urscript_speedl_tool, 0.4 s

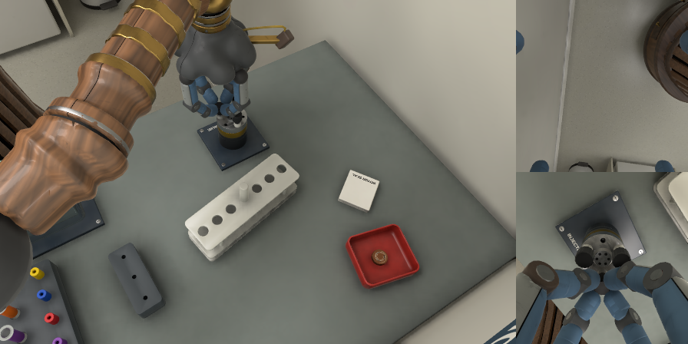R -59 569 476, 0 100 0, -68 0 -73, 13, tips 0 -17 177, 16 0 177, 0 16 177, -16 0 177. L -164 580 963, 1 100 -1, -6 -1 -100, 195, tips 0 110 179, 110 0 179, 0 -110 179, -110 0 179. Base. Camera 688, 2 86 50, 100 -2 0

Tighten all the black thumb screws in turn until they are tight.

speedl(in_tool([0.001, 0.001, -0.001, -0.01, 0.01, 1.76]), a=5) # right
rq_move(255) # right
set_thumb([0.000, 0.003, 0.001]) # right
set_index([-0.004, 0.001, -0.001]) # right
set_middle([-0.001, -0.005, -0.003]) # right
set_ring([0.006, -0.002, -0.003]) # right
speedl(in_tool([0.000, 0.000, 0.000, 0.00, 0.00, 0.00]), a=5) # left
rq_move(0) # left
set_thumb([0.000, 0.000, 0.000]) # left
set_index([0.000, 0.000, 0.000]) # left
set_middle([0.000, 0.000, 0.000]) # left
set_ring([0.000, 0.000, 0.000]) # left
set_base([0.000, 0.000, 0.000])
